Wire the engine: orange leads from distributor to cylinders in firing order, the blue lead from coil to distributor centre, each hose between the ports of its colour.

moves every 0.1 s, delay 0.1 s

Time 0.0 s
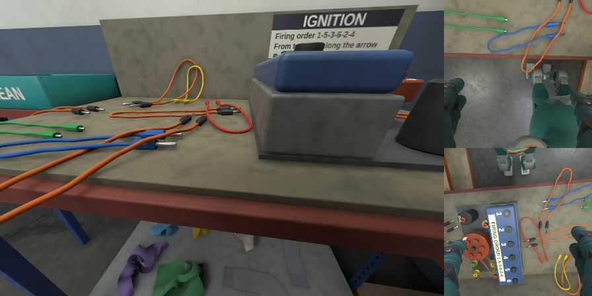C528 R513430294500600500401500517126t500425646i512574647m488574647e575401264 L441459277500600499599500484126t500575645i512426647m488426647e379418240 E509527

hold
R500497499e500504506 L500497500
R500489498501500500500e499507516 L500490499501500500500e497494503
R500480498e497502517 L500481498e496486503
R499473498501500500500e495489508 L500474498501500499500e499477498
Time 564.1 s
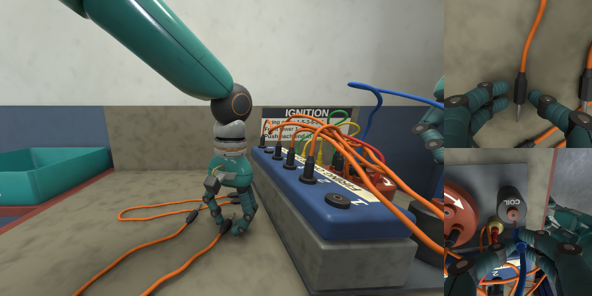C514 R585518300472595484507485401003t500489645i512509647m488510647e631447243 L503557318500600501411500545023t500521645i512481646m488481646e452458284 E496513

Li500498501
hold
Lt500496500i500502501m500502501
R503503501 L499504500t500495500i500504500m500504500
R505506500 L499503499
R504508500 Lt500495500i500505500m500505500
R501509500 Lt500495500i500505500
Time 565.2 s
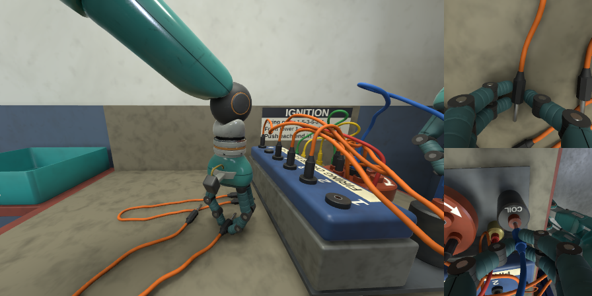C514 R587523300472595484507485401003t500489645i512509647m488510647e632448243 L503557318500600502411499545012t500515646i512486647m488486647e451457284 E496513

R500511500 Lt500486494i500509496m500508496
R500512500 Lt500485493i500510496m500509496
R499513500 Lt500485494i500510496m500510496
R499515500
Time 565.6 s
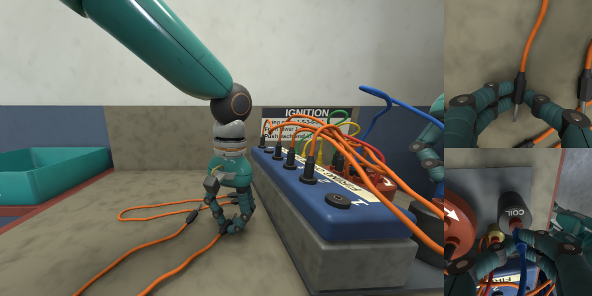C514 R587526300472595484507486401003t500490644i512509647m488510647e632449244 L503557318500600502411499545009t500514645i512488646m488487646e452458284 E496513

R498514500500500501500 Li500510496
R498513500
R498513500
hold
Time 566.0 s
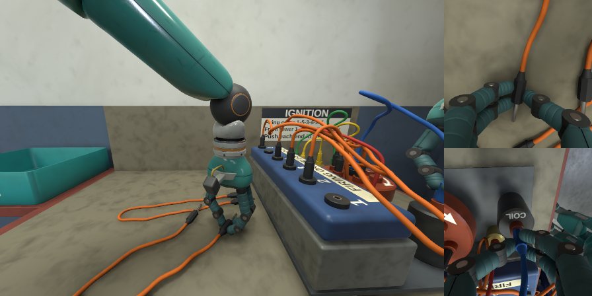C514 R586529301471595484507486401003t500490644i512510646m488510647e631449245 L503557318500600502411499545009t500513645i512488646m488487646e451458284 E496513

hold
R498509499
R499505499
R499501499
R499498499
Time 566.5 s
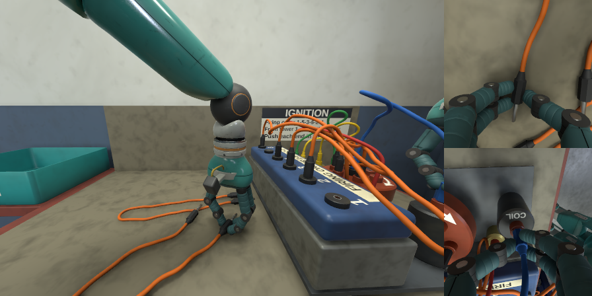C514 R586528300471595484507486401003t500490644i512510646m488511647e631449245 L503557318500600502411499545009t500513645i512488646m488487646e451458284 E496513

R499498499
hold
hold
Rt500512495i500490496m500490496 L499497500
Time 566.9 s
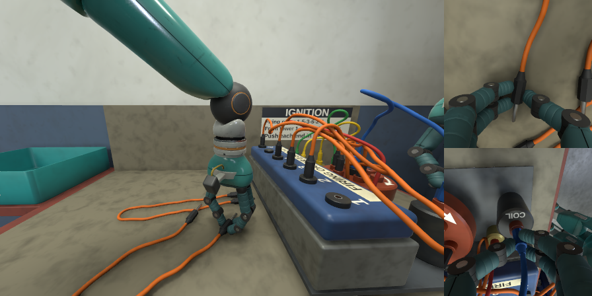C514 R586528300472595484507486401003t500490644i512509647m488510647e632449244 L503557318500600501411499545009t500513645i512488646m488487646e451457284 E496513

Rt500501500i500499500m500499500 L497491500
Rt500499500i500502500m500501500 L493479500501497498500t500488495i500509497m500509497
R499498500t500498500i500503500m500503500 L488470500502494495500t500491496i500507497m500507498e479474494
R500492500t500497499i500504499m500504499 L483466502505485488500e464466490
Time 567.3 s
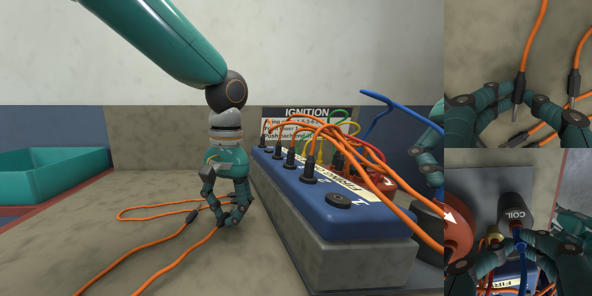C514 R586528300471594484507486401007t500487645i512511647m488512647e632449244 L501551318502600503409501542009t500513645i512487646m488487646e448454283 E496513

R503484500t500492499i500510499m500509499 L480468502507475481500i500508497e452465485
R509477500t500491500i500510499 L479471501506471477500e447471482
R514469501500500499500t500494501i500507500m500506500 L480471503504470474500t500490496m500508497e449474478
R518465503500499498500m500502500 L481475503501471472500
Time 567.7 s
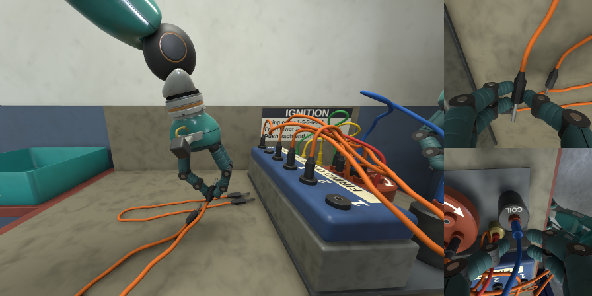C514 R589520300471595485507486401022t500480644i512519646m488520646e632448242 L493537319527595517404526509009t500513645i512487646m488486647e430439277 E496513

R519458507502498497500 L482474503499472471500
R514453512504497494500 L482475503497474470500
R508448516506496492500e491484507 L483476504495476469500
R503444521507495490500 L484476504493477467500
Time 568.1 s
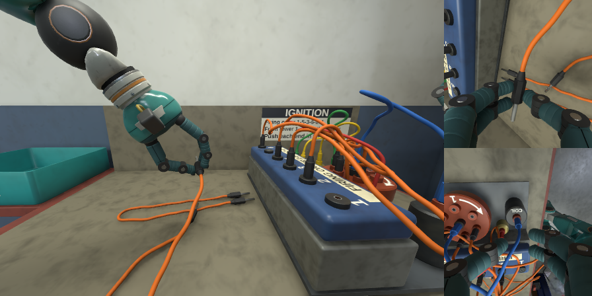C514 R596497305479597489510491401025t500479645i512521647m488521646e631444240 L485523321559573535433568470009t500513645i512487646m488486646e404436264 E496513

R499444523507494489500 L485476504492480467500
R493454525505494490500 L486477504492484470500
R489463526504494492500 L487478504492488474500
R486470526504494493500 L489479503493491476500t500489495i500509496m500509496
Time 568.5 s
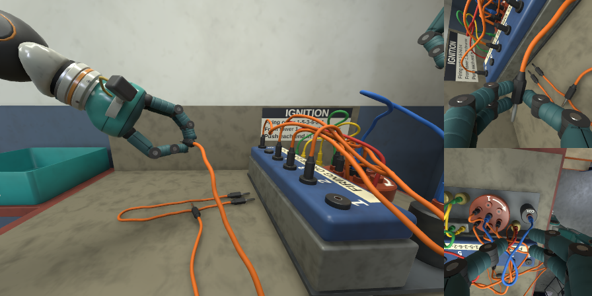C514 R595478314492600496517497401025t500479645i512521647m488521646e626438247 L479514323574550545473583451009t500513645i512487646m488486646e386450256 E496513

R484477526503494495500 L489480503493492477500t500487495i500510496m500511496
R481485525501495497500 L489480503493494478500t500486494i500511496
R480489526501495498500 L489479504494495479500
R476491528501495499500 L489476505493495478500t500487494
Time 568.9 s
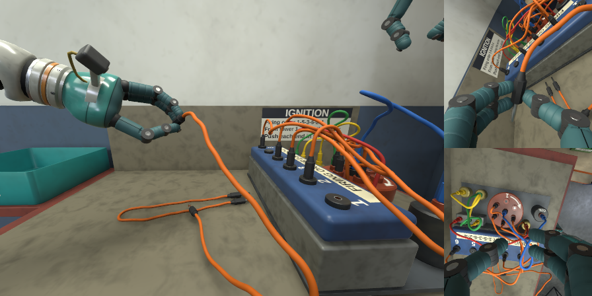C514 R587469325499600499525499403025t500479645i512521647m488521646e615432257 L474505324582530549506580441009t500513645i512488646m488487646e374472246 E496513

R468494532501494499500e463492528 L486468505491496475500
R459498535501494499500 L482461506490497473500
R449501532501494500500 L480455507492498476500e499532489
R443505526500495500500 L482451507494499482500e502520495
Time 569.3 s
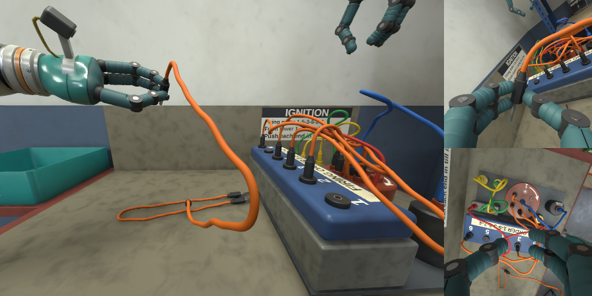C514 R572466339500600500533500406025t500479645i512521647m488521646e599429270 L467491326586506551536564432008t500513645i512488646m488487646e371488239 E496513

R440509518500496500500 L486452507496500489500e502505501
R438511510 L489454506e501493504
R437515503 L491458505e501489506
R437515498500499501500 L492459504e500484506
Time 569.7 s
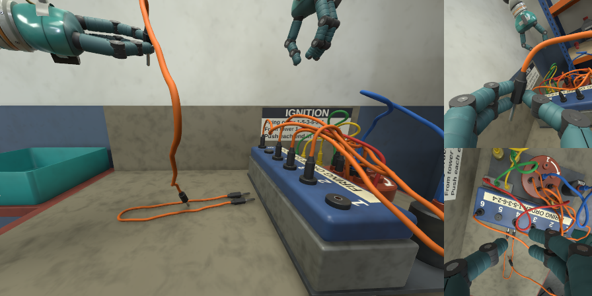C514 R546471346500600499538499407025t500479645i512521647m488521646e579430280 L461470329586496551544556430008t500513645i512488646m488487646e371491239 E496513

R438520494500499502500 L494463503t500489496i500509497m500509497e500481505
R441523492499500503500 L495466503t500491497i500507497m500508497e500480505
R443526490498501505500 L496468502e500480504
R446533488497502507500 L498474501e501483504
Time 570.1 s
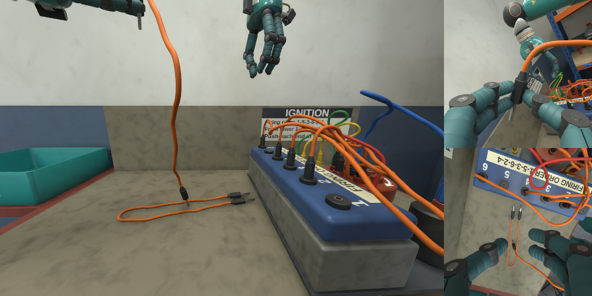C514 R519479343497600499538500408025t500479645i512521647m488521646e566432284 L459454330586495551545556430009t500513645i512488646m488487646e371483241 E496513

R451536484497502510500 L499475501e501484503
R458540481496502512500 L499477501e502486503
R465545481495502512500 L500479501499499501500e502488504
R471545482496502512500 L500479500e502487503
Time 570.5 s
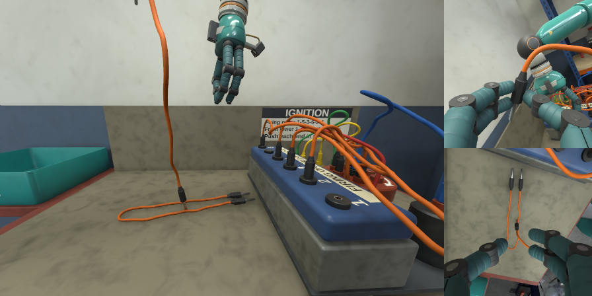C514 R499496336483598493536500407025t500479645i512521647m488521646e562439287 L458443330586495551545556430009t500513646i512488646m488487646e372477243 E496513

R478546483497501509500 L500481500t500490496e502488503
R484542485498501507500 L500479500t500488495i500508497m500509496e502488503
R490542488 L500482500t500487494i500509496m500510496e503490504
R496539490 L500485500t500486494i500510496m500511496e502492502
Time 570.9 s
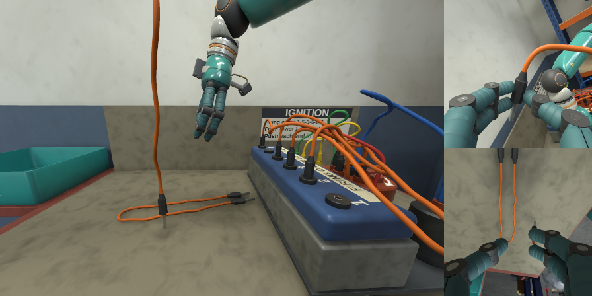C514 R489515329471595490534500406025t500479645i512521647m488521646e565447290 L458434330586496552545556430009t500513646i512488646m488487646e372471244 E496513

R498528493 L500490500e502494502
R500521495 Lt500487494e501499501
R500510498
hold
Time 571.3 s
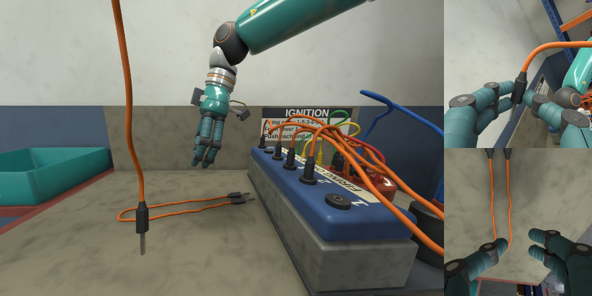C514 R489526326471595490534500406025t500479645i512521647m488521646e566453292 L458431330586496552545555430008t500513645i512488646m488487646e373469245 E496513

R500501499
hold
hold
hold
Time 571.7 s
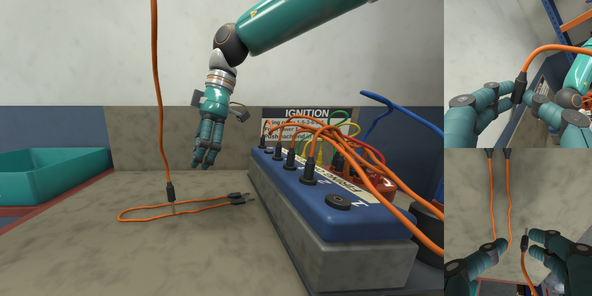C514 R489527326471595490534500406025t500479645i512521647m488521646e566453292 L458431330586496552545555430008t500513645i512488646m488487646e373469245 E496513

hold
hold
hold
hold
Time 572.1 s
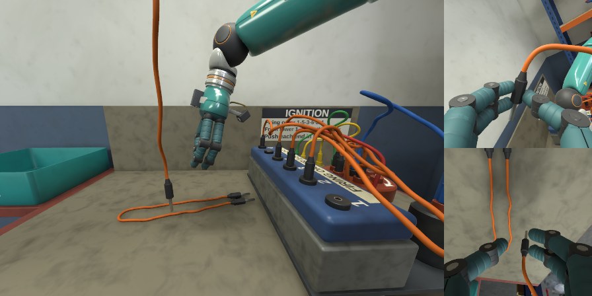C514 R489527326471595490534500406025t500479645i512521647m488521646e566453292 L458431330586496552545555430008t500513645i512488646m488487646e373469245 E496513

hold
hold
hold
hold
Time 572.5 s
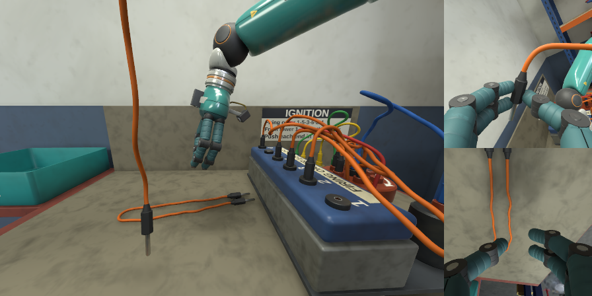C514 R489527326471595490534500406025t500479645i512521647m488521646e566453292 L458431330586496552545556430008t500513645i512488646m488487646e373469245 E496513

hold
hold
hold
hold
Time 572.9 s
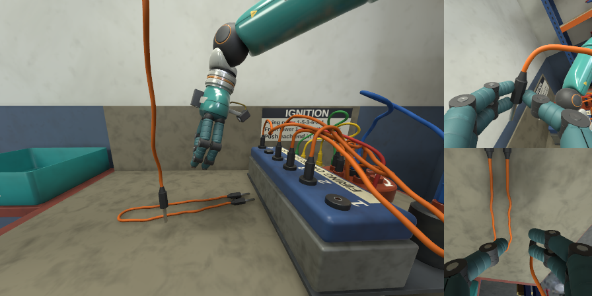C514 R489527326471595490534500406025t500479645i512521647m488521646e566453292 L458431330586496552545556430008t500513645i512488646m488487646e373469245 E496513

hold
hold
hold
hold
